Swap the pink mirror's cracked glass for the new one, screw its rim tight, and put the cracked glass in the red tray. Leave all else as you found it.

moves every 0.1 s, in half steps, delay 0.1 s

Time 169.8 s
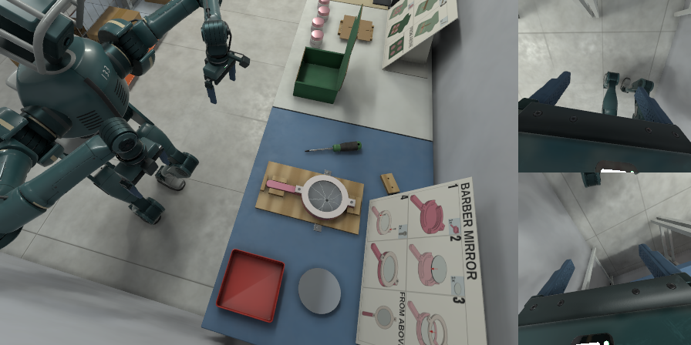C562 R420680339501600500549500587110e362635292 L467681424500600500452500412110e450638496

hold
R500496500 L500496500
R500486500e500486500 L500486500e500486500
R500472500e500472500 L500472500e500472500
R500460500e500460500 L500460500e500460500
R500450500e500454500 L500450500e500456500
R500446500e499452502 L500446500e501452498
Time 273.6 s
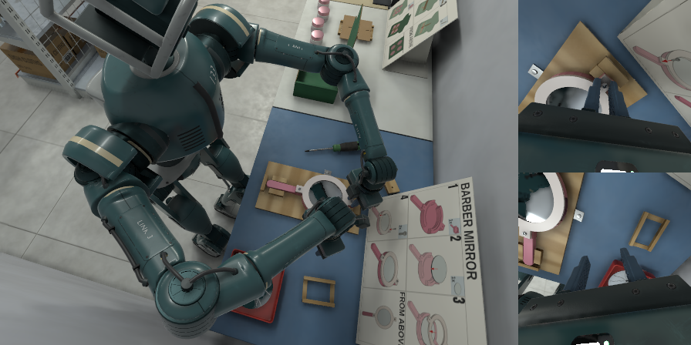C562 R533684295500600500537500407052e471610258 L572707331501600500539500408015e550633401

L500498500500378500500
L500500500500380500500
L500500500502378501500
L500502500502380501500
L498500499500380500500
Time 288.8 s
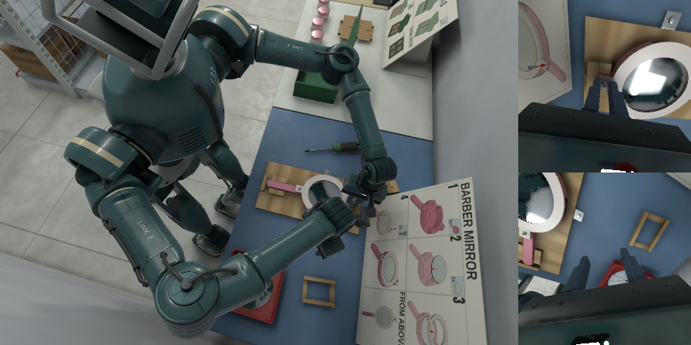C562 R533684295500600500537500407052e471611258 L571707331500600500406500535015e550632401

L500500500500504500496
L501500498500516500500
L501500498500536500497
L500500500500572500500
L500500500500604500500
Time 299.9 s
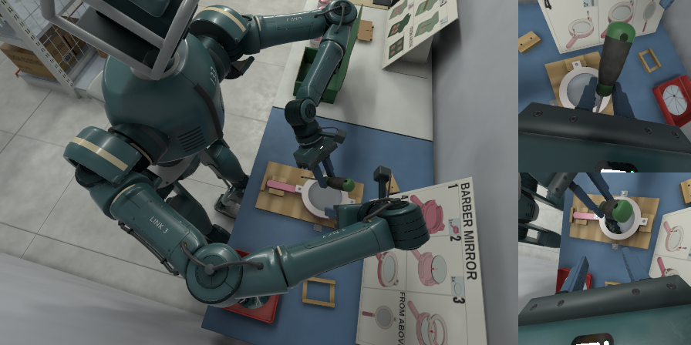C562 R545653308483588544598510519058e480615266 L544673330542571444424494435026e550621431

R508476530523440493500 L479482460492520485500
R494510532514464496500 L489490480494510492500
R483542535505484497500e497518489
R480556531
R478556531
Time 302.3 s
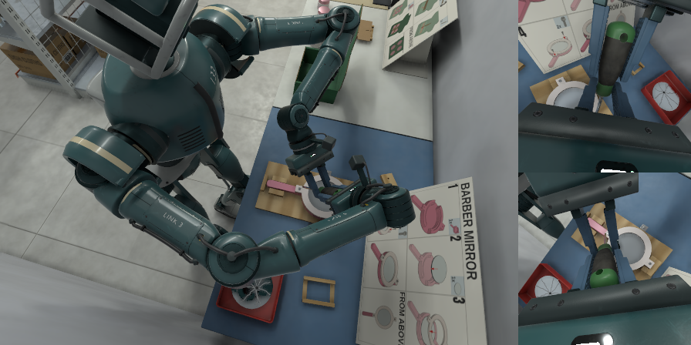C562 R541664322470583547584500554033e486623273 L540670323542563435416500446026e551622425

hold
hold
hold
hold
L500500500501500498526
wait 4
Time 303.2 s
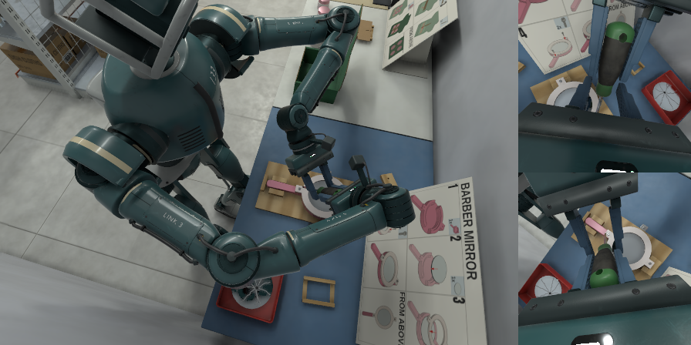C562 R541664322470583547584500554033e486623273 L540670323542563435416500446047e551622424

hold
L499498502
L496494507
L490484518
L482472532499500502500
R502500501 L486476544501494509500e493478537
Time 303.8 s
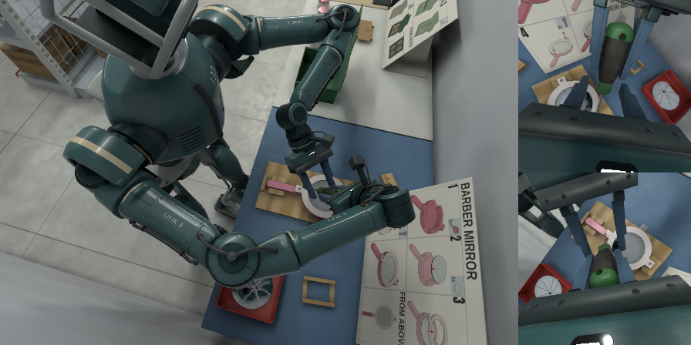C562 R541664322470583547584500554033e486623273 L539669325542563435416500446052e551621426

R506500502498504499500 L500496552503484518500e491486543
R521500507488514498500 L521524561506474529500e489502557
R546500514474532496500 L537548568506464542500e483516562
R569500521463548493500 L547558571506458548500
R581500523457556491500 L548560569507458546500
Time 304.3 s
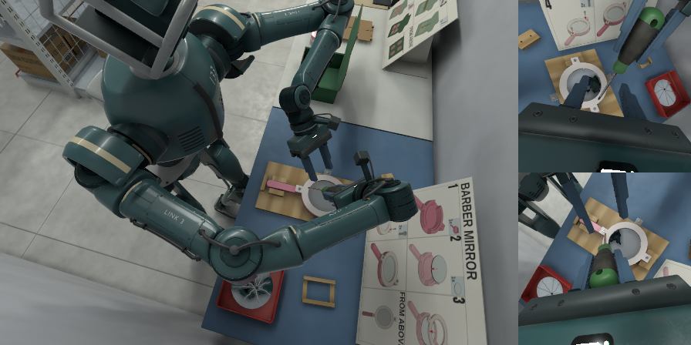C562 R545664323476587543590504544033e488621276 L542671339539573444428486432052e548620439

R585500522453560490500 L544556566507462544500
R585498522451562489500 L541554563507462544500
R578496520455558490500 L539552562507462544500
R560496515467544492500 L539552562508464542500
R539498510476530495500 L537546557507466540500
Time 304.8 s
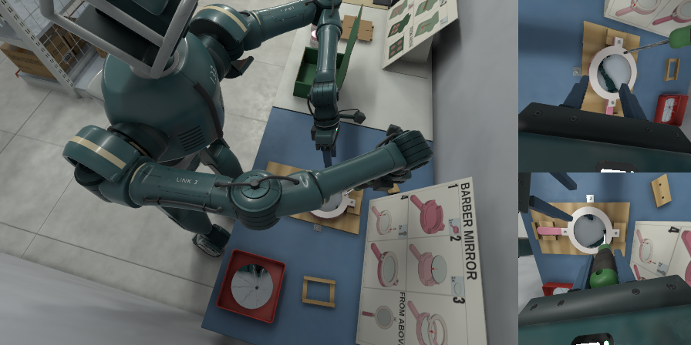C562 R568664329498600508599503487033e497613307 L554687358520590462471468410052e542625454

R516498503 L527534542504474528500
L517522526503484518500
L507510511501492509500
R500500500 L501502503501498503500
hold
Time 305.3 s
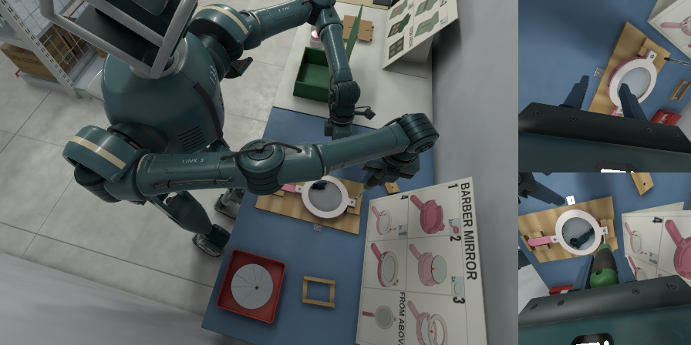C562 R571664330500600501598500478033e498614314 L559693366508594466493467406052e541627457

hold
R500500500
hold
R499504502500508500500
R499510502498518499500
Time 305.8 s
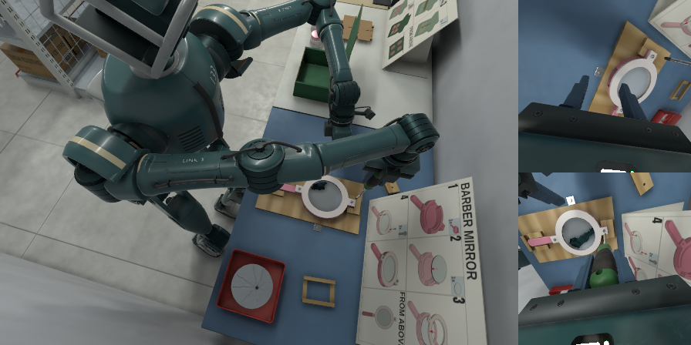C562 R571664330500600501597500476033e498615314 L559693366508594467493467406052e541627457

R499516502497526501500e501518504
R499518502499530502500e503526505
R499520504499532502500e502520507
R499518502497532501500e499514502
R497520503497526501500e500514500
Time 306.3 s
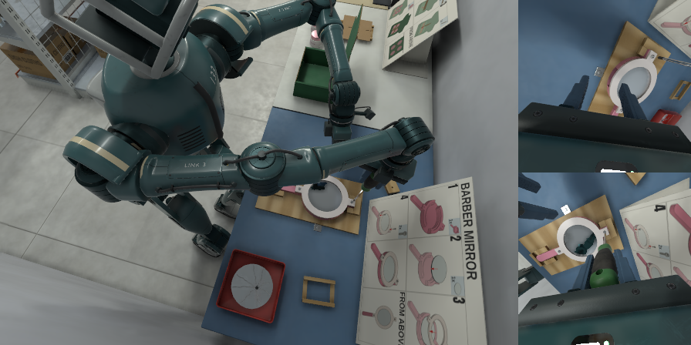C562 R571669331499600500588501452033e498619315 L559693366508594467492467406052e541626457

R497520501500520500500e504510495
R501518498500512500500 Le500500500
R501512498
R500516500
hold
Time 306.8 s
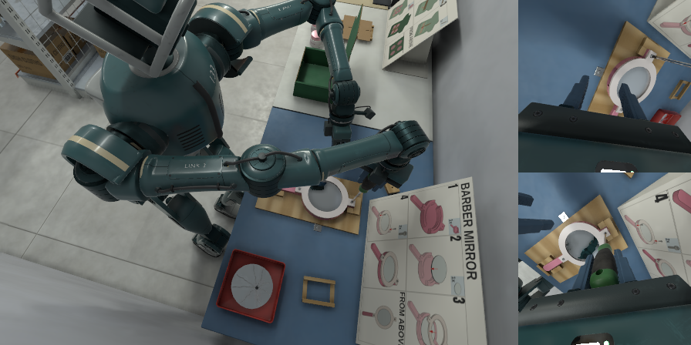C562 R571671331499600500582501443033e498620314 L559693366508594467492467406052e541626457

R501518498
hold
hold
hold
R500516500499518502500
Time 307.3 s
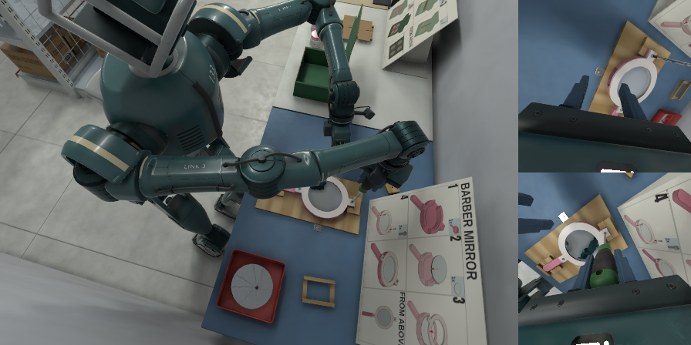C562 R571671331499600500582501443033e498620314 L559693366508594467492467406052e541626457

R500514500499540502500
R500514500499558502500
R500514500499570502500
R502512501499576502500
R502512501499576502500
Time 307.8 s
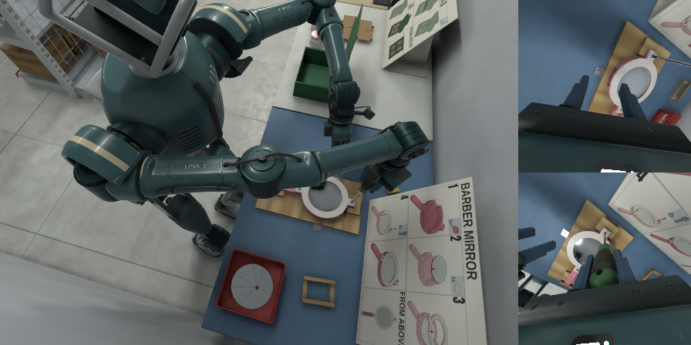C562 R571671331499600501544502410033e498620315 L559693366508594467492467406052e541626457

R502512501497576501500
R502512501498576499500
R503512499500578500500
R503512497500576500500
R503512499500558500500
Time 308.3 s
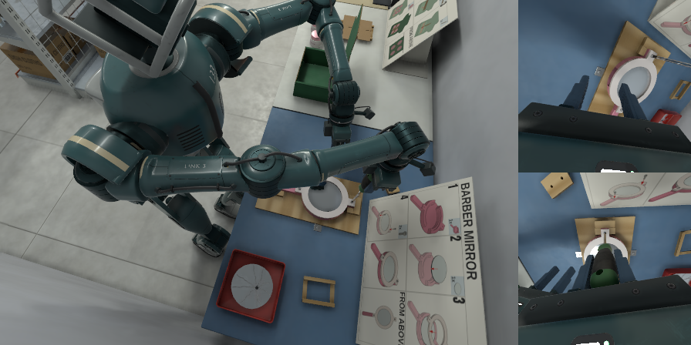C562 R571671331499600502480502402033e498620314 L559693366508594467492467406052e541626457

R503512499498540499500
R503512499500530500500
R503512499500530500500
R503512499500530500500
R503512499500528500500
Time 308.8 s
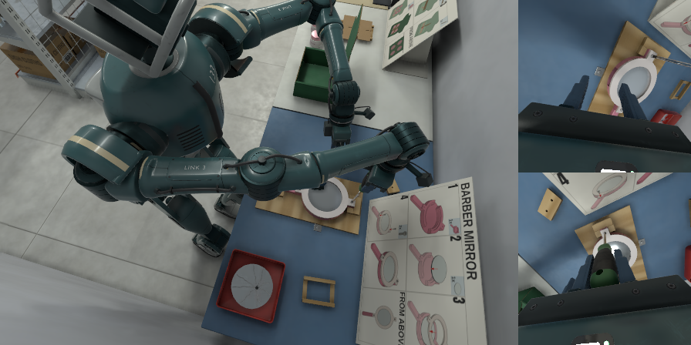C562 R571671331500600502453502412033e498620313 L559693366508594467492467406052e541626457

R503512499500528500500
R503512499500528500500
R503512499500530500500
R502500501500490500500
hold
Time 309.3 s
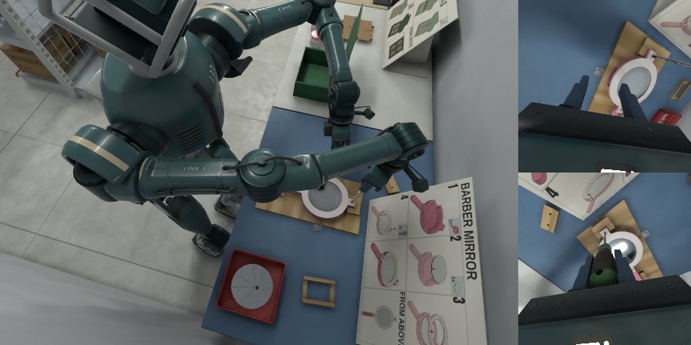C562 R571671331500600503438502422033e498620312 L559693366508594467492467406052e541626457

hold
R500500500
hold
R501500498500504500500
R500500500500512500500
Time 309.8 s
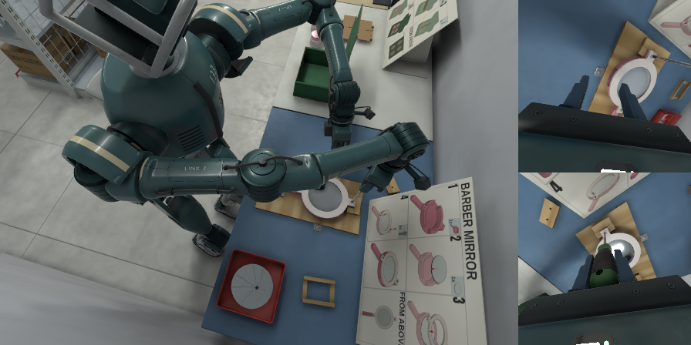C562 R571671331500600502445502416033e498620312 L559693366508594467492467406052e541626457

R500500500500514500500
hold
hold
hold
R500496500
R500492500
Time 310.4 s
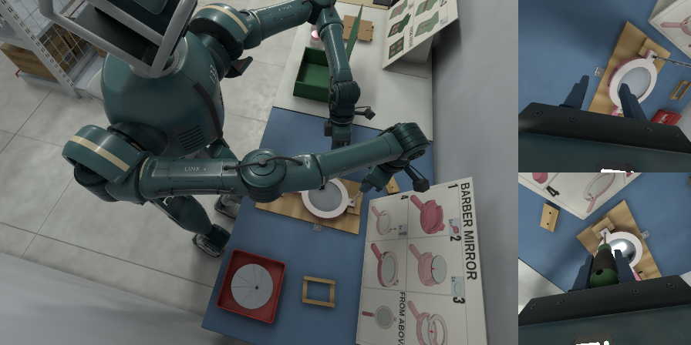C562 R571671331500600503440502420033e498620312 L559693366508594467492467406052e541626457

R500486500
R500480500500498500500
R495476503500486500500
R488476505499468497500
R477484506499442497500
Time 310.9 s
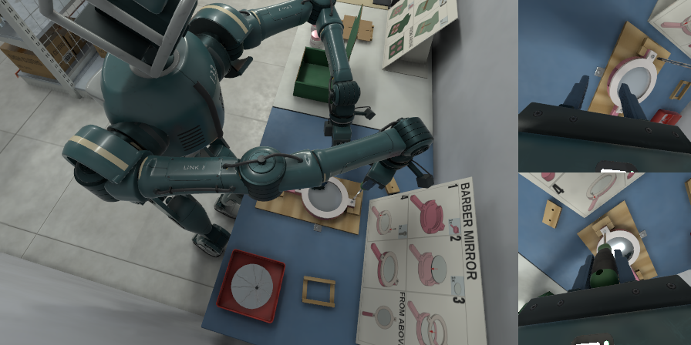C562 R570666332500600502449502414033e498617310 L559693366508594467492467406052e541626457

R469492505501422498500
R462498509501406498500
R459498510501398498500
R459498510499396497500
R459498510498394499500
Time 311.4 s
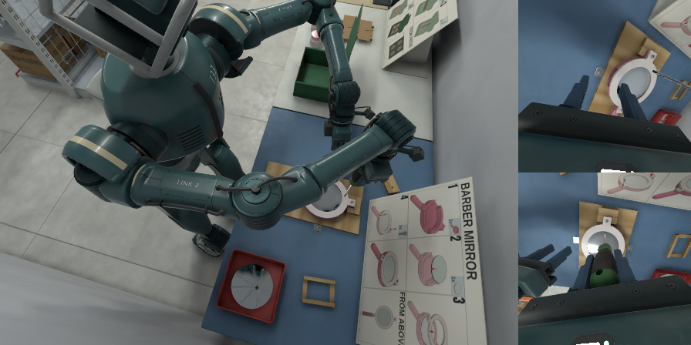C562 R560665334502600501529501404033e495615295 L559693366508594467492467406052e541626457

R461498511498398499500
R462498509500400500500
R462500509500400500500
R459500510497396501500
R457500512496394501500
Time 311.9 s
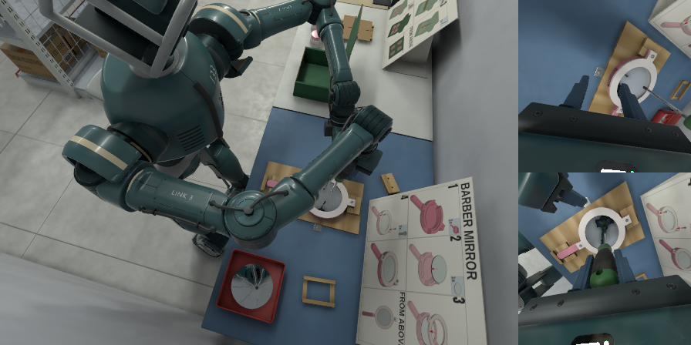C562 R550665337501600501594499465033e493615287 L559693366508594467492467406052e541626457

R459498512497394501500
R459498510499398502500
R462498509499402502500
R460498508499400502500
R459498510499396504500
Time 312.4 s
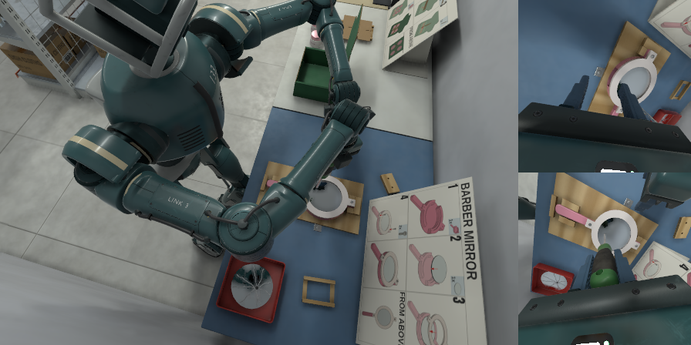C562 R540665339501600500584499553033e491616282 L559693366508594467492467406052e541626457

R461500511497400503500
R464500510497408501500
R473500506499430502500
R482498505499452502500
R491500501499476502500
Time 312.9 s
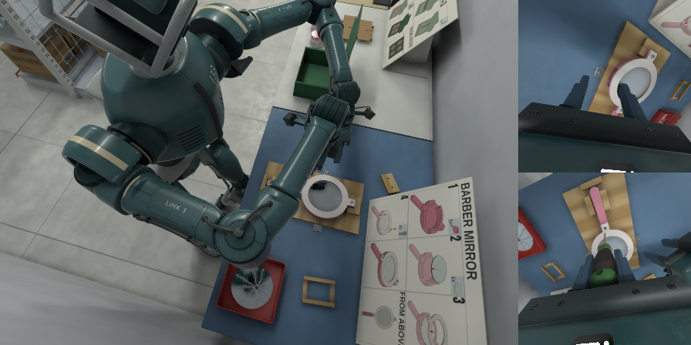C562 R531665341500600498529502596033e490616280 L559693366508594467492467406052e541626457

hold
R500500500
hold
R499500502500502500500
R499506502501508498500
R497514503501516498500
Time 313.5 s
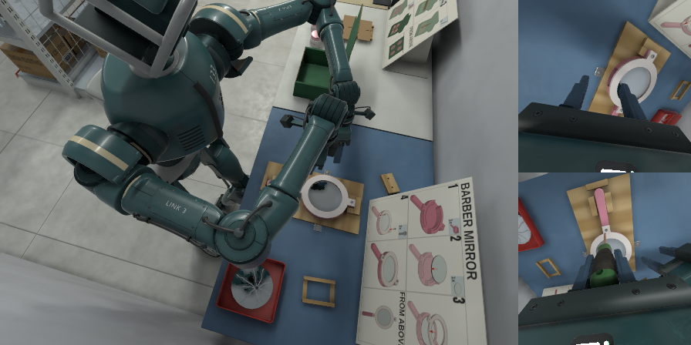C562 R531665342500600498527502596033e490617280 L559693366508594467492467406052e541626457

R497522503501520498500
R499526504501520498500
R501524503502514501500
R502518501
R500512500500502500500
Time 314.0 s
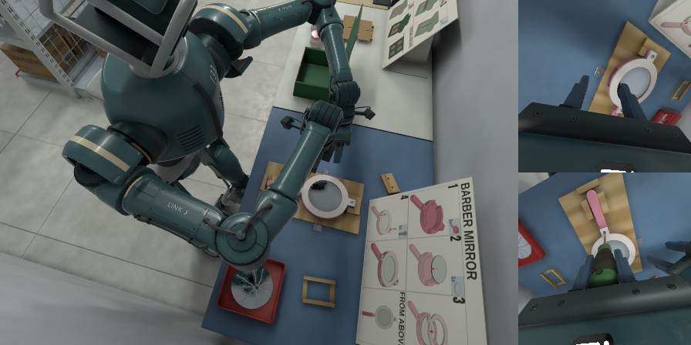C562 R531670343501600499540501592033e490619280 L559693366508594467492467406052e541626457

R500508500
hold
hold
R502508501501518498500
R502510501501540498500
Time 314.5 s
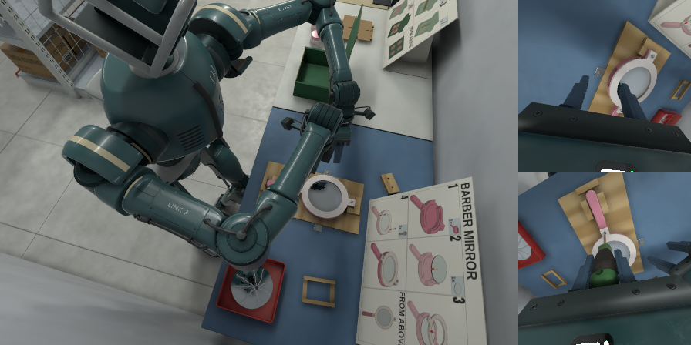C562 R531671342501600499544501590033e490620280 L559693366508594467492467406052e541626457

R502512501501560498500
R502510501501572498500
R502510501501578498500
R502510501501578498500
R502510501501580498500
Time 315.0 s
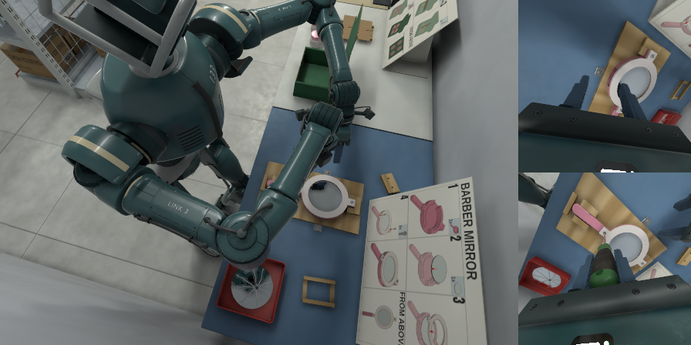C562 R531671342500600498588501547033e490619281 L559693366508594467492467406052e541626457

R502508501501580498500
R502510501501580498500
R502508501501580498500
R502508501501580498500
R502508501501580498500
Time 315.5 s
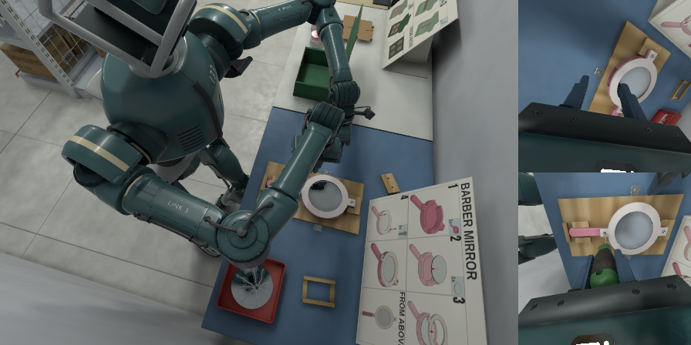C562 R530671343498600498598502479033e490619281 L559693366508594467492467406052e541626457

R502508501501580496500
R502508501499582496500
R502508501499582497500
R503508499501578498500
R503508499501560498500
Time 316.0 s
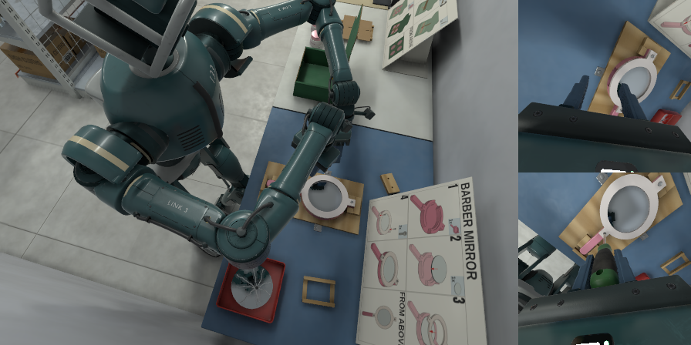C562 R530671343498600499566501425033e490618281 L559693366508594467492467406052e541626457

R503508499501542498500
R502508501499532497500
R502508501499530497500
R503508499501528498500
R503508499501528498500
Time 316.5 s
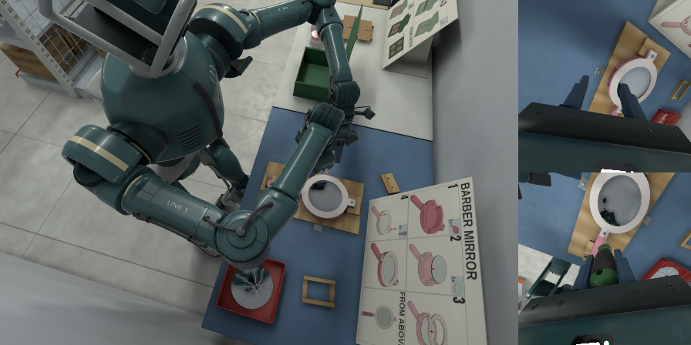C562 R530671343498600500538500407033e490618281 L559693366508594467492467406052e541626457

R503508499501530498500
R503508499501530498500
R503508499501530498500
R503508499501530498500
R502508501501530498500
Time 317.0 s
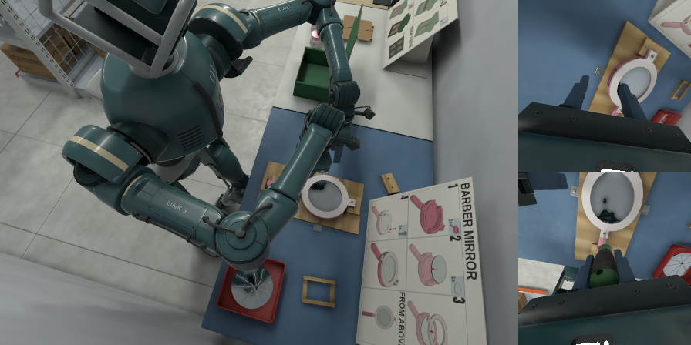C562 R530671343498600501515501401033e490618280 L559693366508594467492467406052e541626457

R502508501501530498500
R504508501500530500500
R504508499500530500500
R500500500500494500500
hold
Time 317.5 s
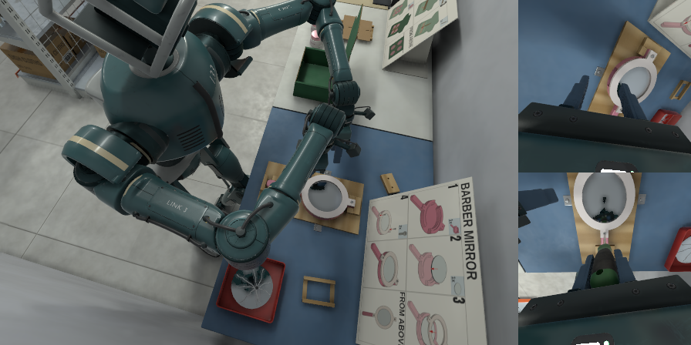C562 R531671343498600501494500400033e490618280 L559693366508594467492467406052e541626457

hold
hold
hold
R500500500500508500500
R500500500500514500500
R500500500500512500500
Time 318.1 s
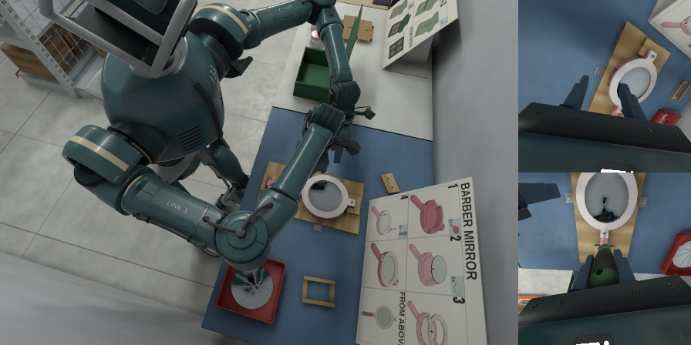C562 R530671343498600501498501400033e490618280 L559693366508594467492467406052e541626457

hold
hold
R500496500
R500492500
R500484500
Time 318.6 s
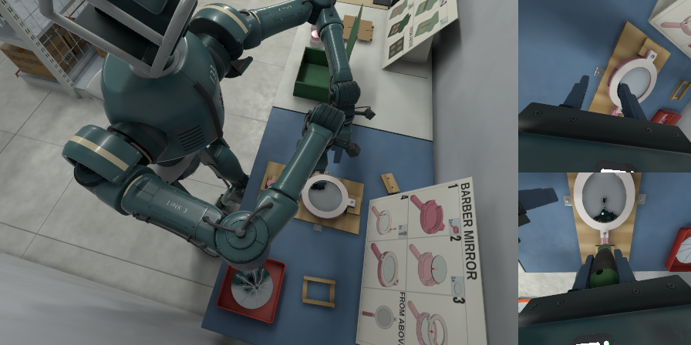C562 R530671343498600501494501400033e490617280 L559693366508594467492467406052e541626457

R500478500500498500500
R503474497503490499500
R504476493508480496500
R510484486515458492500
R515494479520438489500
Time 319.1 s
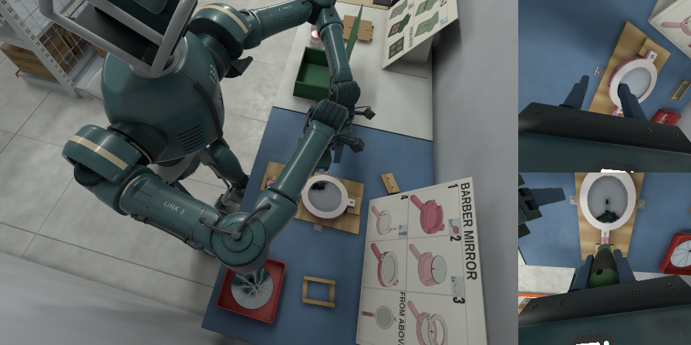C562 R531666341501600506510506401033e488616277 L559693366508594467492467406052e541626457

R518498476523426486500 L497496495499504496500
R515500478523426486500 L492490487499508491500
R515500478525424487500 L480474469496518480500
R516500476525420487500 L471462453496528467500
R515500473526422485500 L463454443495534461500
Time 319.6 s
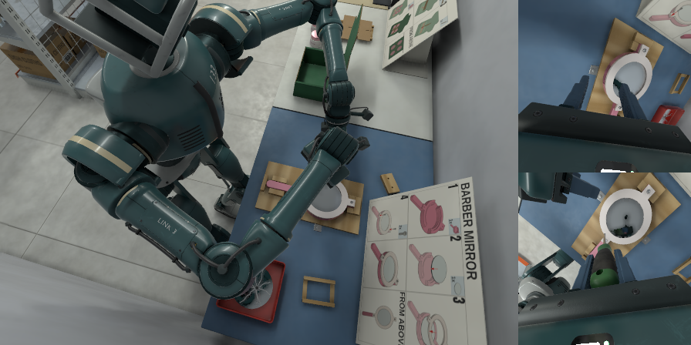C562 R536665335501596528571519433033e483625268 L556688360517591463476467408052e542625455

R512498474524424484500 L462450440494536458500
R512498474524422484500 L459448435493538456500
R512498474524420484500 L458446433493538456500
R510498474525422487500 L458446434492538458500e520478448
R508500473523424486500 L459448437494538458500e519478445
